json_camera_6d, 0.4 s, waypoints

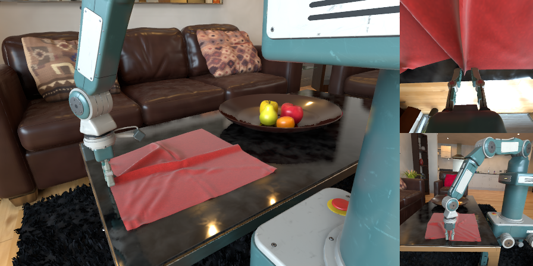R -227 116 594, 5 92 38, 52 30 -80, 18. Base. Camera 790, -5 -92 -38
{"arm": {"position": [-0.227, 0.116, 0.594], "rotation": [0.851, -0.241, 0.466, 0.522, 0.299, -0.799], "gripper": 0.018}, "base": [0.000, 0.000, 0.000]}

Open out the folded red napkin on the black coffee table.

{"arm": {"position": [-0.228, 0.104, 0.592], "rotation": [0.851, -0.242, 0.465, 0.522, 0.298, -0.799], "gripper": 0.000}, "base": [0.000, 0.000, 0.000]}
